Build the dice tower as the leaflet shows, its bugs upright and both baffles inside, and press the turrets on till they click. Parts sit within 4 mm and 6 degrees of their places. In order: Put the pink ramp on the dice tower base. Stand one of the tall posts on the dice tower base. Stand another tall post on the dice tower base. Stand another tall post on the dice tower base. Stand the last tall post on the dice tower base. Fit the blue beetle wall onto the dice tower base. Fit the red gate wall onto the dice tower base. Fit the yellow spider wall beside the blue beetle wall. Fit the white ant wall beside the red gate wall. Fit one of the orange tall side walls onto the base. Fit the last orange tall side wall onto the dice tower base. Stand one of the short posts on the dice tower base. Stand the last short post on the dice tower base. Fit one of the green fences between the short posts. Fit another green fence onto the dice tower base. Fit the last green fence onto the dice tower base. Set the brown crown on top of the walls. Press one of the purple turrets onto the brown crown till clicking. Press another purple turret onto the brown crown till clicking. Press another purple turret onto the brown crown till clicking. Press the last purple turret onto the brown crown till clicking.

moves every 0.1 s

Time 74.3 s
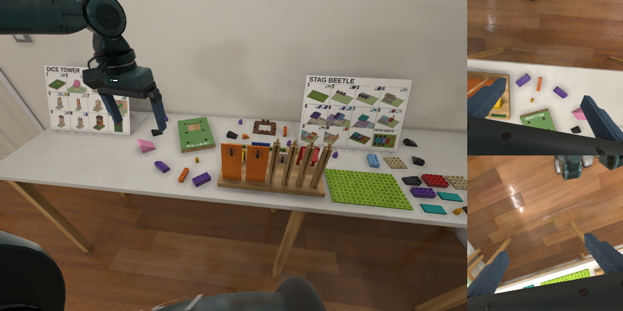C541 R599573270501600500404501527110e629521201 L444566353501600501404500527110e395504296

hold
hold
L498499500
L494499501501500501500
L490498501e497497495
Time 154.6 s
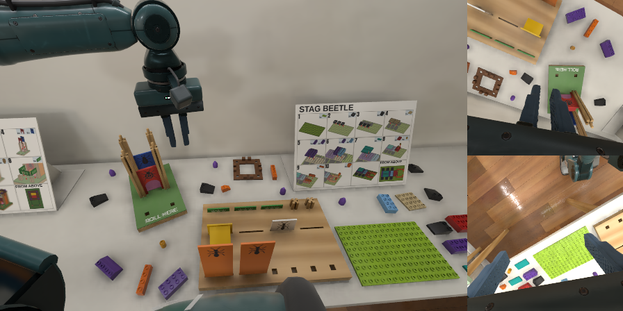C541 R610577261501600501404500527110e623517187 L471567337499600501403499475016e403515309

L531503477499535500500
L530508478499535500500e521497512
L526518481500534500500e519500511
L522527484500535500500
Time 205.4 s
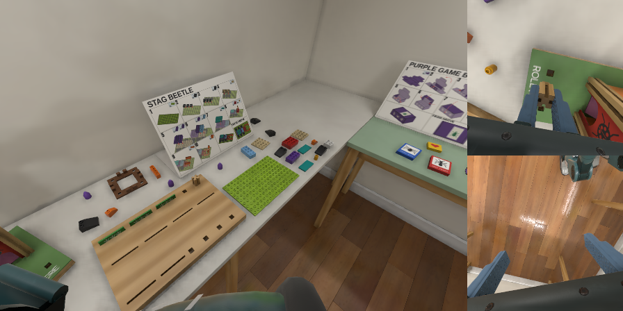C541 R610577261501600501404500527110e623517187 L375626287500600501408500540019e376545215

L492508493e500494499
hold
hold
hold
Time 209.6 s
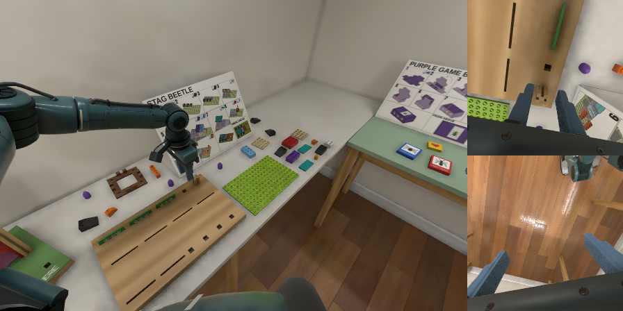C541 R610577261501600501404501527110e623517187 L464623367501600501431500572033e409540318

L520513520
L508509509
hold
hold
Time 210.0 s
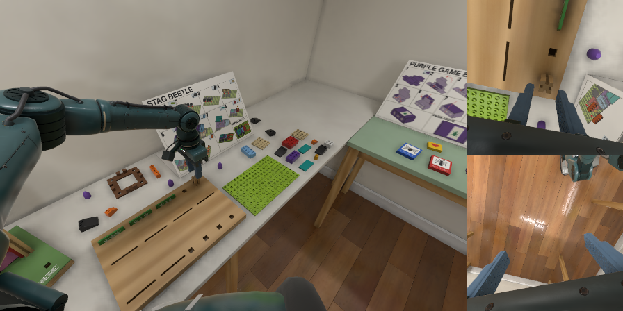C541 R610577261501600501404500527110e623517187 L467626371501600501431500572033e417543321

L498500500500500500500
hold
hold
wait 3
L499501500
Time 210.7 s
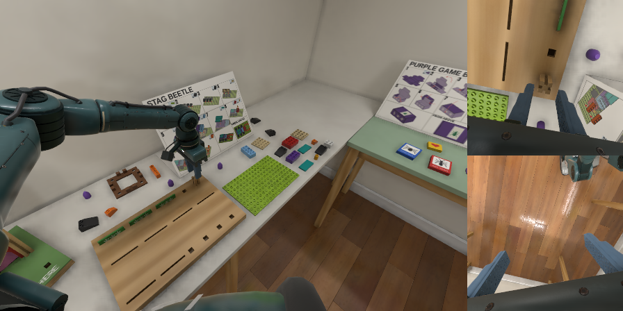C541 R610577261501600501404500527110e623517187 L467626371501600501431500572033e417543321

hold
hold
hold
L500511500
L500522500
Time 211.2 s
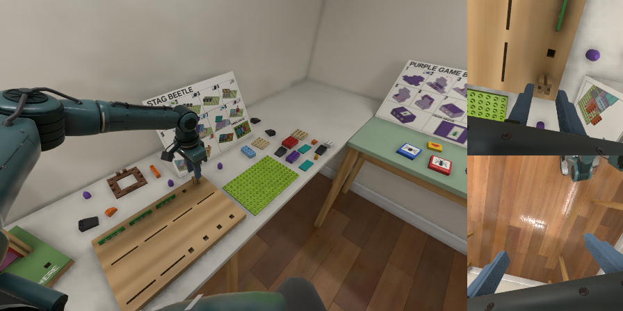C541 R610577261501600501404500527110e623517187 L467627371501600501431500572033e417544321

L500524500
L501516500
L501508500
hold
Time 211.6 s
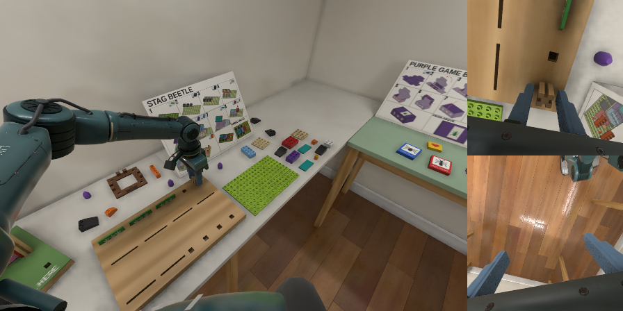C541 R610577261501600501404500527110e623517187 L467635371501600501431500572033e419548321

hold
L500500499500500500467
hold
L500500500
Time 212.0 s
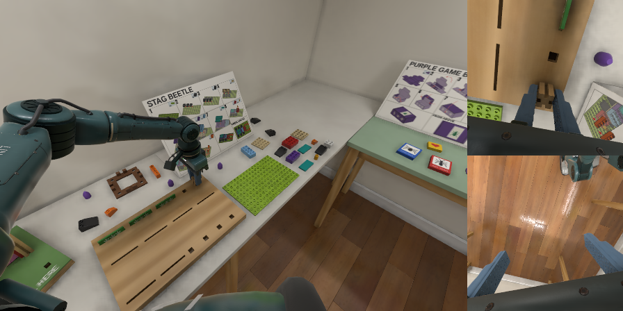C541 R610577261501600501404500527110e623517187 L467635371501600501431500572020e419548321

hold
hold
hold
L500490500
L498479499e494486499
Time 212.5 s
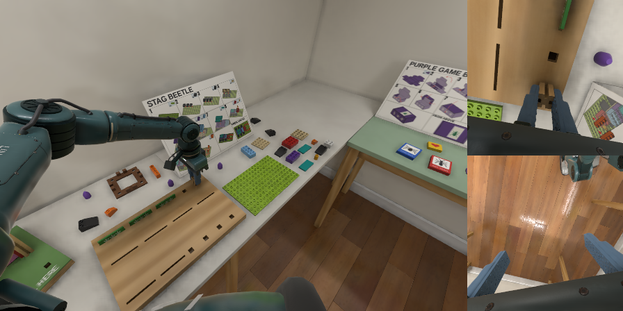C541 R610577261501600501404500527110e623517187 L467634371501600501431500572019e419548321

L488470491500499500500
L475468480500498500500
L461477468500496500500
L452487461500494500500
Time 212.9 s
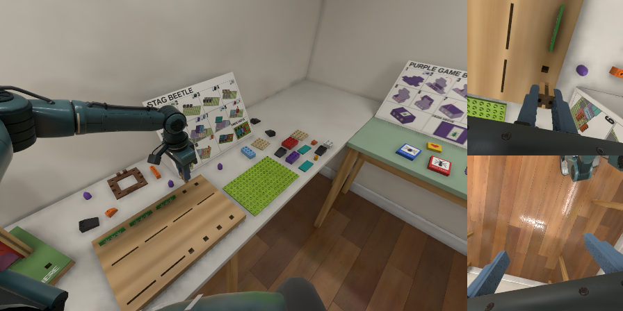C541 R610578261501600501404500527110e623517187 L457623364501600502429499570019e405541315

L447497456499491500500
L447500456499490500500
L447503456499490500500
L447503457499490500500
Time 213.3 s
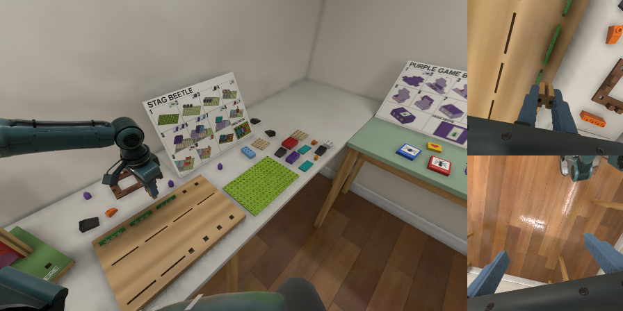C541 R610578261501600501404500527110e623517187 L436622346501600502420500560019e384540296

L446503456499489500500
L447502457500489500500
L447502457500490500500e476505433
L446502457500491500500e483507431
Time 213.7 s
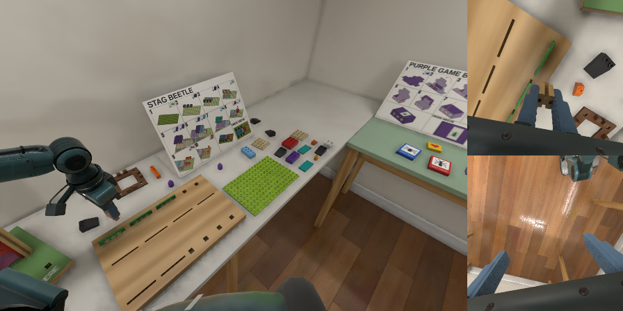C541 R610577261501600501404500527110e623517187 L413623328501600502412500548019e371541270

L447502458499493500500e489507432
L447503458499494501500e495505433
L448506458
L452508462
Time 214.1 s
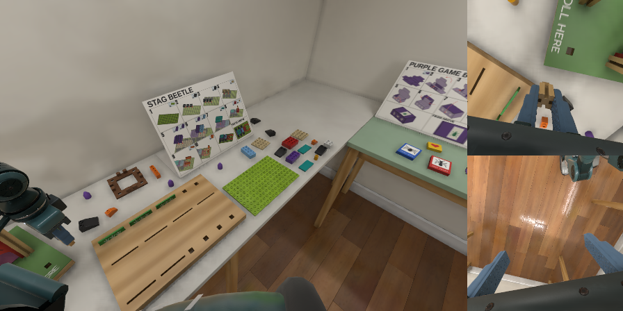C541 R610577261501600501404500527110e623517187 L394624313501600502408500540019e368544242

L464511472
L478513483500500500500
L491509492e502504493
L497503498e501504497
